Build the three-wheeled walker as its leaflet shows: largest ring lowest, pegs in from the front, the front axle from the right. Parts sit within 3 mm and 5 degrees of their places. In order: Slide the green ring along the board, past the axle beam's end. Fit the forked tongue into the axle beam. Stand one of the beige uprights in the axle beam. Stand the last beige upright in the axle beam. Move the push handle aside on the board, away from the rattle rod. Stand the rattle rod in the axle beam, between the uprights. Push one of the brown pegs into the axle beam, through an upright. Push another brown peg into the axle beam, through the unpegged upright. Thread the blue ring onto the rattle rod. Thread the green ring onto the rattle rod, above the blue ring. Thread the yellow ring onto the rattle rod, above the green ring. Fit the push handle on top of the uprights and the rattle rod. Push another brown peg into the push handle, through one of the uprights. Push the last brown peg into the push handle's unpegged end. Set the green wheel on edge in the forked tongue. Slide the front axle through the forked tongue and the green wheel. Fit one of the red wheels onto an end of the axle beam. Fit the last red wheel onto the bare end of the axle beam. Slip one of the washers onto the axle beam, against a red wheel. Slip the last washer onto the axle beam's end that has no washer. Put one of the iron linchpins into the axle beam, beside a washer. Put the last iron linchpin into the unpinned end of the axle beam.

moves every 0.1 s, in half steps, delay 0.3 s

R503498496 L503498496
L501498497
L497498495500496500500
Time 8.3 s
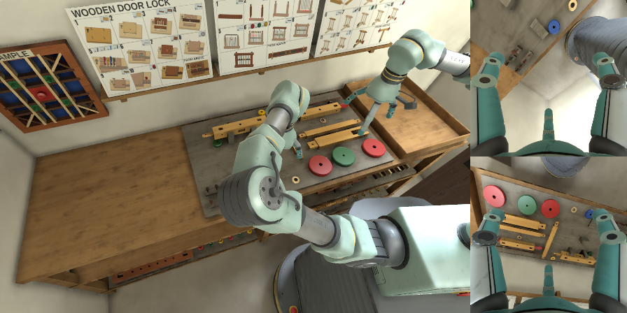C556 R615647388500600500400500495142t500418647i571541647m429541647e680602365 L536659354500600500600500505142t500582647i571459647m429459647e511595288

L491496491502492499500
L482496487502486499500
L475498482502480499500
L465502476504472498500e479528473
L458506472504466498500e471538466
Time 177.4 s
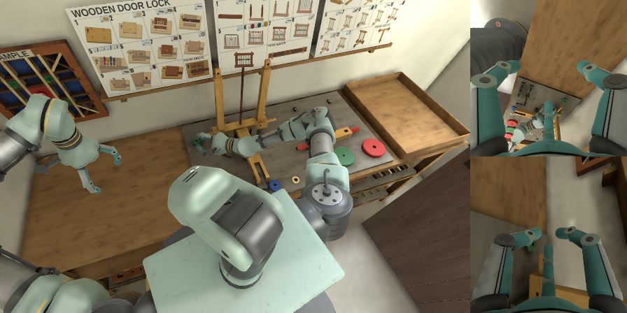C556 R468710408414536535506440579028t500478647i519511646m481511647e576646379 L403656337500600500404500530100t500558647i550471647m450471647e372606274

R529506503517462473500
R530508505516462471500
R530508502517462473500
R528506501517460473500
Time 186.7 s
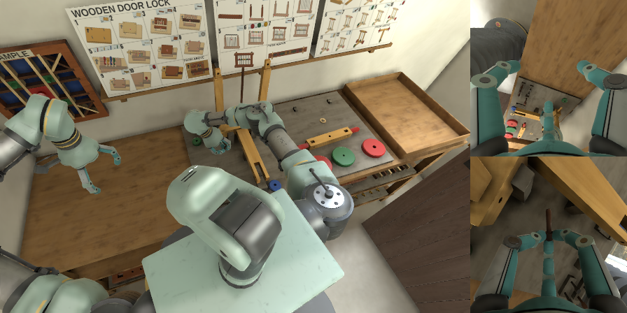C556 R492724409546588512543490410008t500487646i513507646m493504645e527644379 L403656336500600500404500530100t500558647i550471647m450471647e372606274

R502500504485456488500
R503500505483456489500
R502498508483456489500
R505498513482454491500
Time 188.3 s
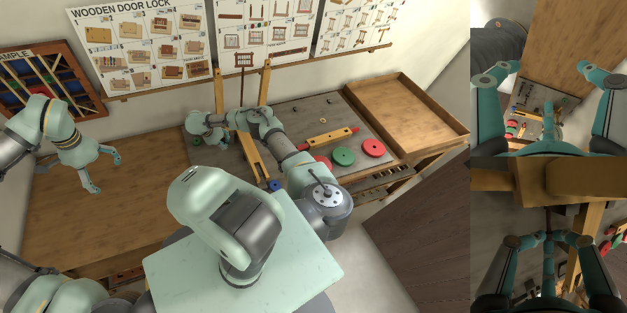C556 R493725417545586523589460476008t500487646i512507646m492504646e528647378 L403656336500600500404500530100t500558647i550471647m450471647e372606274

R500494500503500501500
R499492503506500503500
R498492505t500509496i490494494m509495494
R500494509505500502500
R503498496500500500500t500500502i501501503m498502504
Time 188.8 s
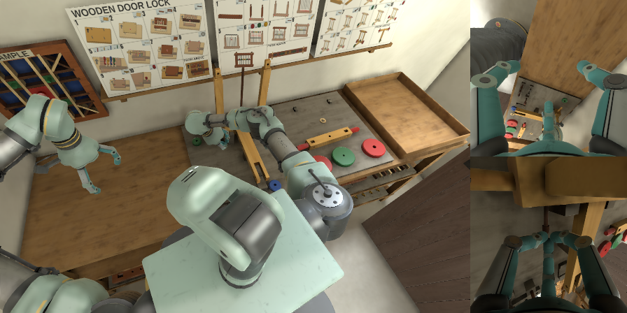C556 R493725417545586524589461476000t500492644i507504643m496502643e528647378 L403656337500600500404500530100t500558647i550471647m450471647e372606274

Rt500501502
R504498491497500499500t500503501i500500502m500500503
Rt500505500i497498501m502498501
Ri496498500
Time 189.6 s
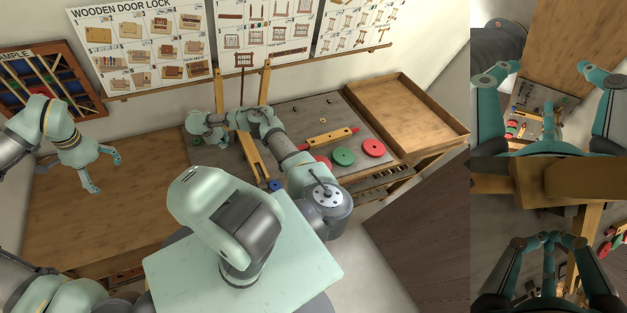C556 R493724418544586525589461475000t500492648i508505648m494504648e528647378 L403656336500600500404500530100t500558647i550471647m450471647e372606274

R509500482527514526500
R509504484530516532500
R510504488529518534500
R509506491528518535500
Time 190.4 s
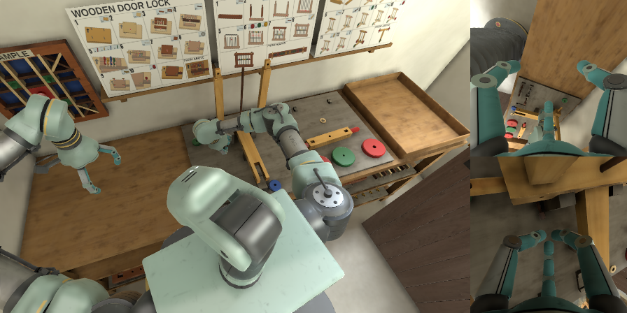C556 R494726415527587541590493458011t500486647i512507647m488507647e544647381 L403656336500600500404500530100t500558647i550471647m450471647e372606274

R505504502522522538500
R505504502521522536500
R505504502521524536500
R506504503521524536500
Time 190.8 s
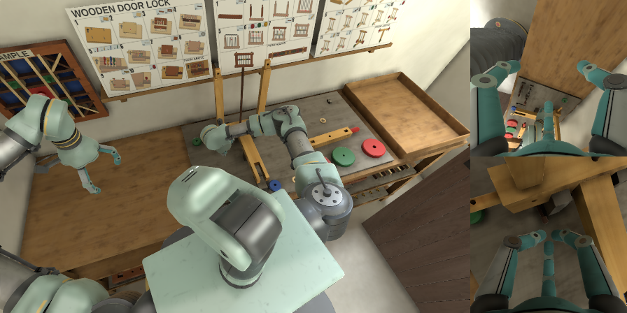C556 R494727415514585551584517448011t500486647i512507647m488507647e552650381 L403656337500600500404500530100t500558647i550471647m450471647e372606274

R505504502520524537500
R506502503520524537500
R504502503520524537500
R505500502520524537500
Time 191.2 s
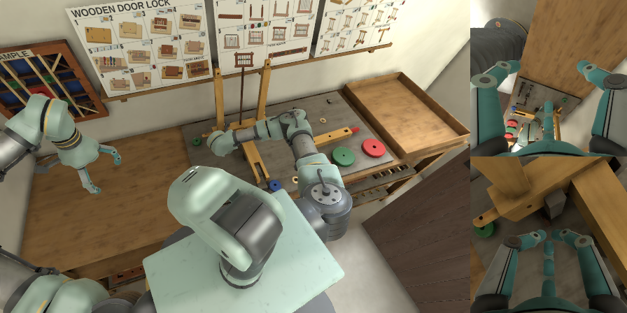C556 R494728416505580559571539441011t500486647i512507647m488507647e558654379 L403656337500600500404500530100t500558647i550471647m450471647e372606274

R504500500520524537500
R504500498519524535500
R504500498517524532500
R504498498513520525500
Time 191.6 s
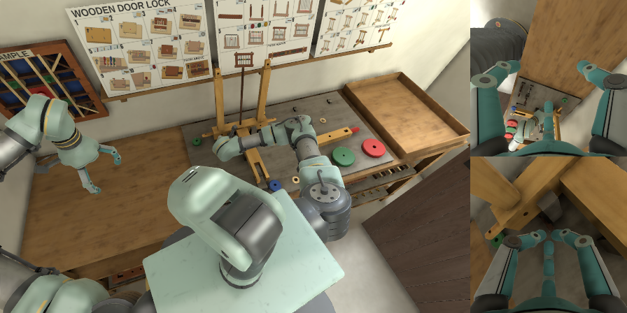C556 R495729417497574567553558438011t500486647i512507647m488507647e562659377 L403656337500600500404500530100t500558647i550471647m450471647e372606274

R504498498509514518500
hold
R502498499
hold
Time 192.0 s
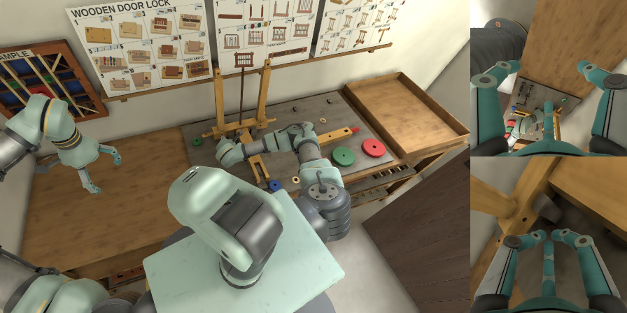C556 R495729417494567574534571438011t500486647i512507647m488507647e564663374 L403656337500600500404500530100t500558647i550471647m450471647e372606274

hold
hold
hold
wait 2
R501498497
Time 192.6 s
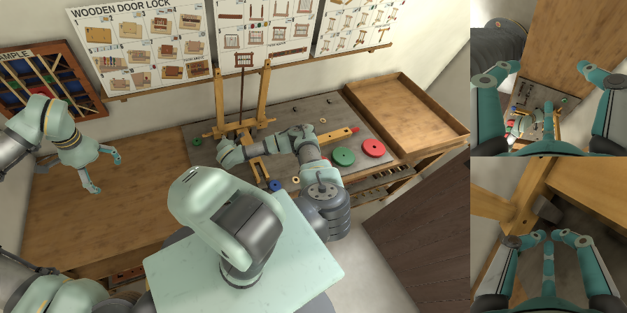C556 R495729417494566575531573439011t500486647i512507647m488507647e564664374 L403656337500600500404500530100t500558647i550471647m450471647e372606274

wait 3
R500504504501502502500
R499512514501504502500
R497524524501506502500
R496530531500508500500
R496532531500508500500
R496528527
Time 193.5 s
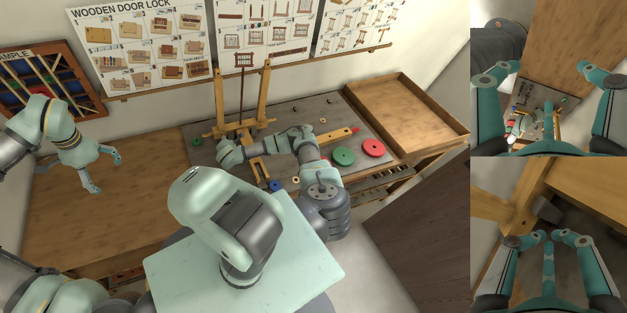C556 R495730419495566575529573438011t500486647i512507647m488507647e563665374 L403656337500600500404500530100t500558647i550471647m450471647e372606274

R499518516
R499508507500502500500
hold
hold
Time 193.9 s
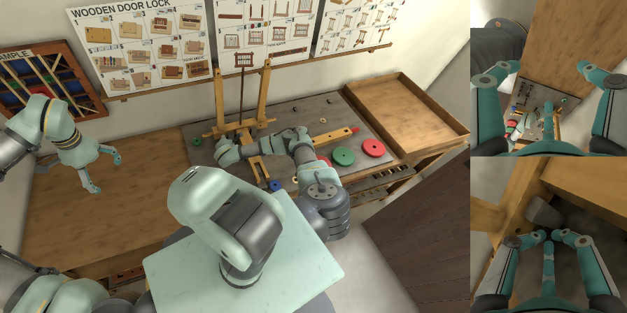C556 R494736424497566575527573437011t500486647i512507647m488507647e559666373 L403656337500600500404500530100t500558647i550471647m450471647e372606274

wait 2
R501500497
R501502497
R503504496
R504504498
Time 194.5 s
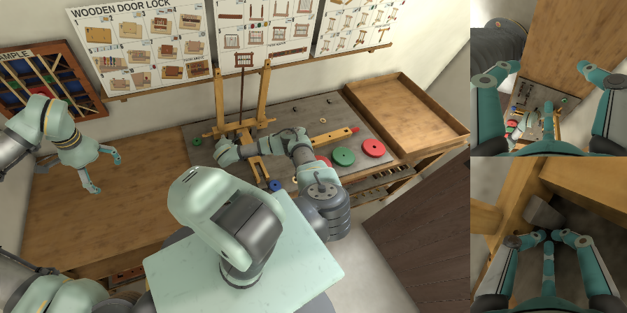C556 R494736425498566575527573437011t500486647i512507647m488507647e559667373 L403656337500600500404500530100t500558647i550471647m450471647e372606274

R504504498
R502502499
hold
R502500499
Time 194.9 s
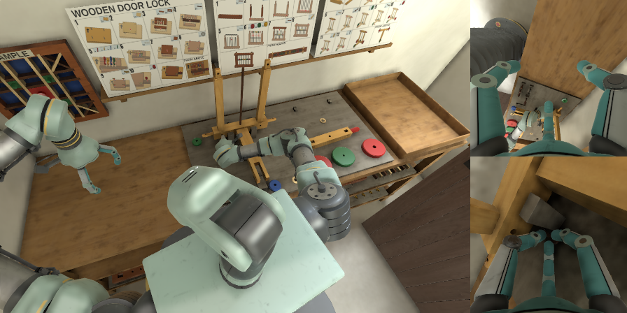C556 R494737425498566575527573437011t500486647i512507647m488507647e558667373 L403656337500600500404500530100t500558647i550471647m450471647e372606274

Ri500501500
hold
hold
R505498493
R506498486m500501499
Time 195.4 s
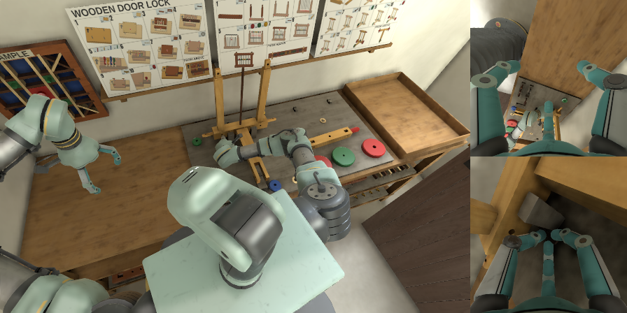C556 R494738425498566575527573437012t500486647i513506647m488506647e558667373 L403656336500600500404500530100t500558647i550471647m450471647e372606274

R508498480500498500500i499502500
R507496474
R501496472
R497496468i499500500e490504498
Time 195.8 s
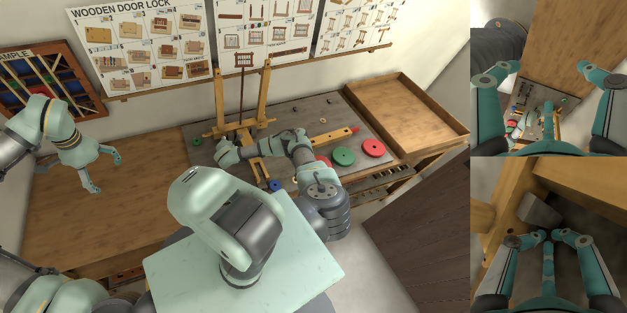C556 R495738423498566575527573437012t500486647i513507647m487507646e559668373 L403656337500600500404500530100t500558647i550471647m450471647e372606274

R489498465i500499500m500500501
R485498463
R485498463
R485498463
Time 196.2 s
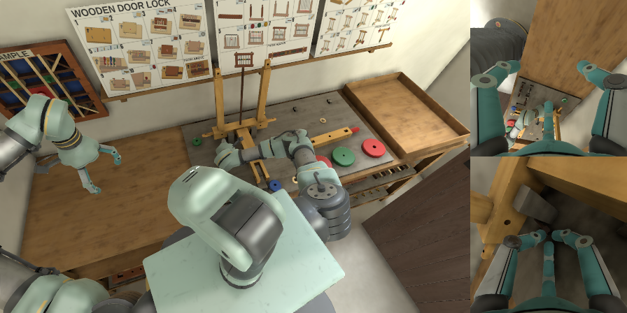C556 R494738419497566575527573437012t500486647i512508647m488507646e560668372 L403656337500600500405500530100t500558647i550471647m450471647e372606274

R485496463
R485496463
R485498463
R486498465
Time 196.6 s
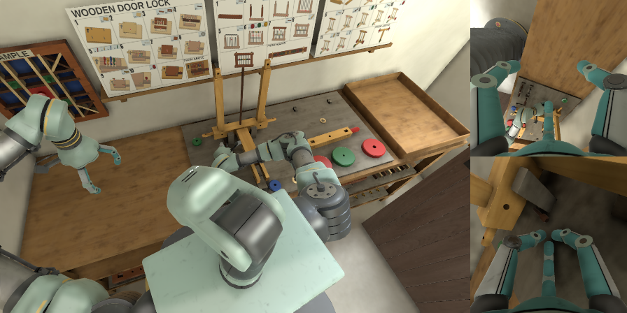C556 R491738413497566575527573437012t500486647i512507647m488507647e558670371 L403656337500600500404500530100t500558647i550471647m450471647e372606274

R487498466
R490496472
R494498480
R496498488
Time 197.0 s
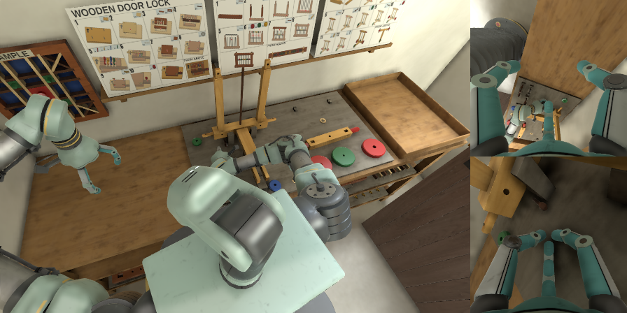C556 R489738407497566575527573437012t500486647i512507647m488507647e556673370 L403656337500600500404500530100t500558647i550471647m450471647e372606274

hold
hold
hold
R504494498
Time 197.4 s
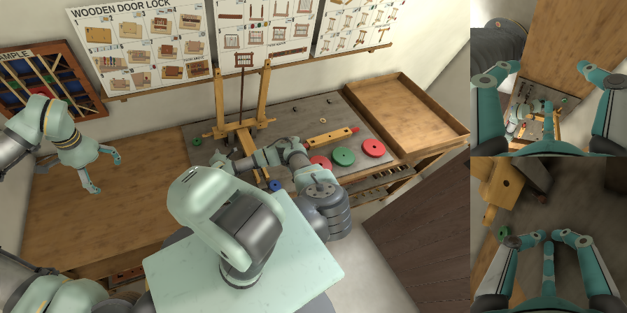C556 R488738405497566575527573437012t500486647i512507647m488507647e555674369 L403656336500600500404500530100t500558647i550471647m450471647e372606274

hold
R503488496
R503484496
R502480495
R504476495t500496500i503501500m497501500
R503476494499500498500t500488500i510506500m490506500
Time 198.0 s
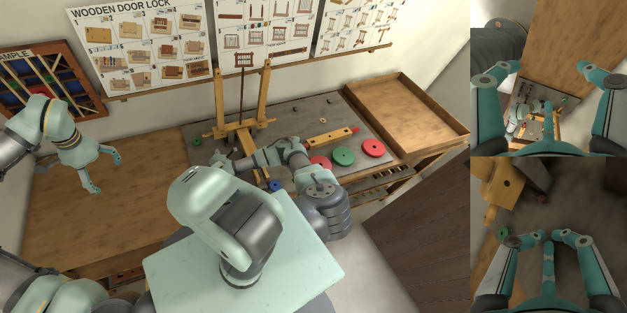C556 R488737405497566575527573437012t500486647i512507647m488507647e555674369 L403656337500600500404500530100t500558647i550471647m450471647e372606274

R504478495497502499500t500480500i517510500m483510500
R504482495493502499500t500476500i522512500m479512500
R505484497491504500500t500475499i524513500m477513500
R505488497488504502500t500474500i524514500m476514500
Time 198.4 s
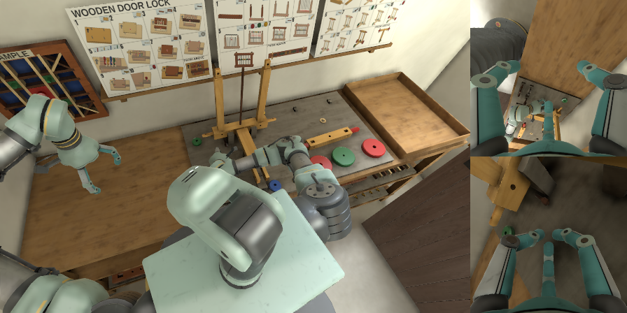C556 R488734404498566575528573437026t500478647i518510647m482510647e556673370 L403656337500600500404500530100t500558647i550471647m450471647e372606274

R506490499488504502500t500474500i524514500m476514500
R506492499486504503500t500473499i524514499m476514499
R506494499485504501500t500480500i521512499m479512499
R506496499485504501500m483510498
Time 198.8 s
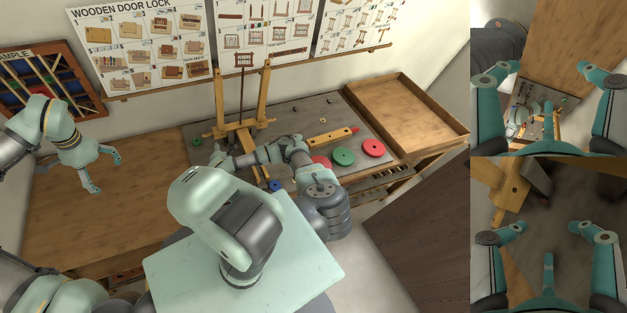C556 R489732404499570572526569433091t500445647i546527647m454527648e557671371 L403656337500600500404500530100t500558647i550471647m450471647e372606274

R505498497485504501500t500494500m486510497
R505500497485502501500t500495499m489510496
R505500497485502501500t500498499m492510495
R506500499486502499500
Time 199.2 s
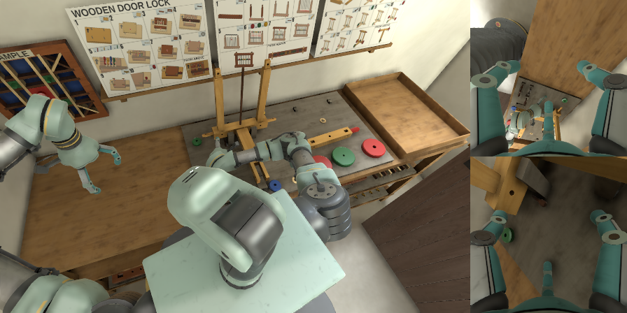C556 R490731404499575566523564427142t500421647i571541646m432536648e558669372 L403656336500600500404500530100t500558647i550471647m450471647e372606274

R506498499486504499500m498506498
R506498499487504500500m500503499
R508496498485504501500m502501500
R509496500485504501500m505497502
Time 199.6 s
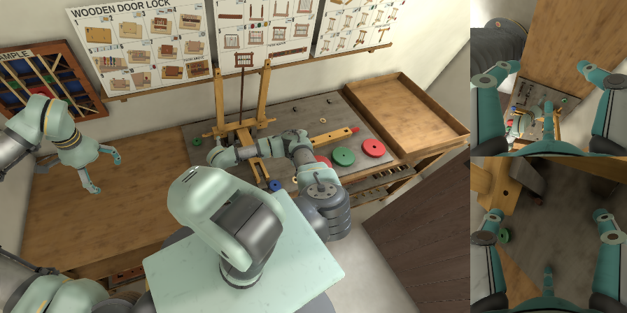C556 R490731404500580559522558422142t500418646i571541646m423544644e559667373 L403656337500600500404500530100t500558647i550471647m450471647e372606274

R507496501485504501500m504496502
R507496501485504501500m503496502
R504496500486504503500
R504496500488504502500
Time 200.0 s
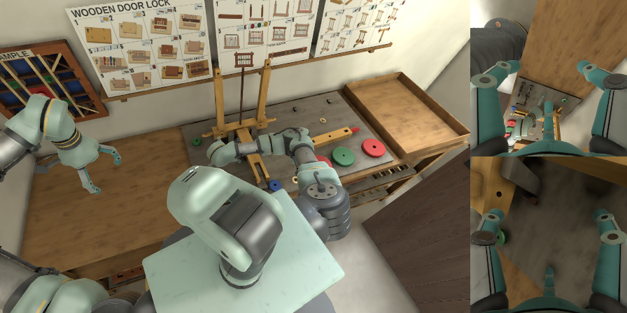C556 R491731404501585553520551417142t500418646i571541646m426545645e560666374 L403656337500600500404500530100t500558647i550471647m450471647e372606274

R506498499487504500500
R506498499485504501500
R507498501485504501500
R507496501485504501500
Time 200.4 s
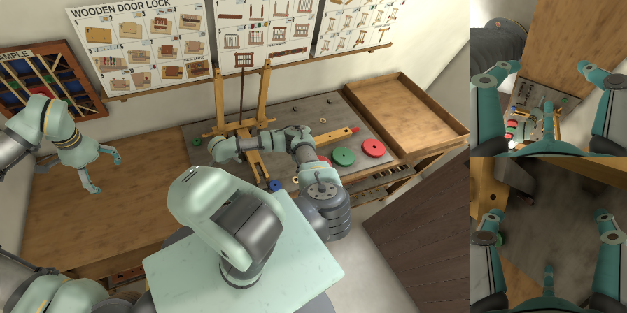C556 R492731404501589546517545412142t500418646i571541646m428541646e560664374 L403656337500600500404500530100t500558647i550471647m450471647e372606274

R507496501485504501500
R506496499485504501500
R506498499486504503500
R506498499488504502500
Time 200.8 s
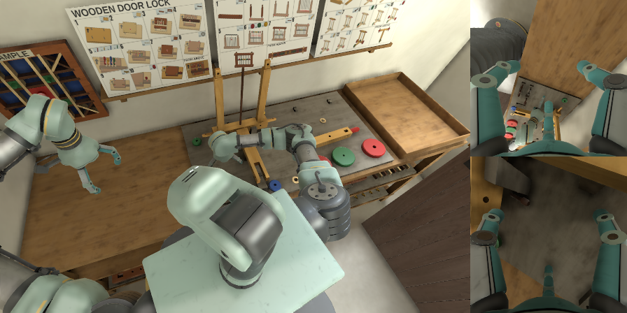C556 R493732404502592538515537409142t500418646i571541646m428541646e561663375 L403656337500600500404500530100t500558647i550471647m450471647e372606274

R506498499488504502500
R506498499485504501500
R507498501485504501500
R507498501485504501500
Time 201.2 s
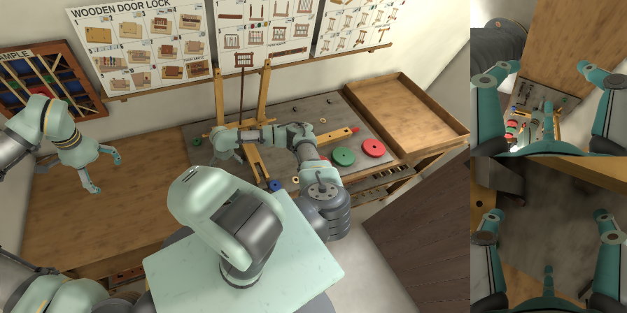C556 R494732404501595531513530406142t500418646i571541646m428541646e562662375 L403656337500600500404500530100t500558647i550471647m450471647e372606274

R506498499485504501500
R506498499485504501500
R506498499486504503500
R506496499486504503500
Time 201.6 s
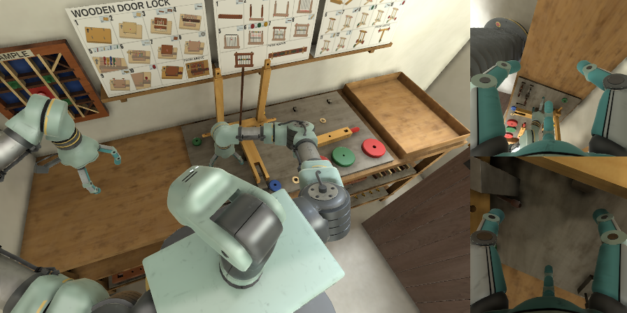C556 R494732404501597523511522403142t500418646i571541646m428541646e562661376 L403656337500600500404500530100t500558647i550471647m450471647e372606274

R506496499486504503500
R506496499485504501500
R506498499487504500500
R504498500487502500500
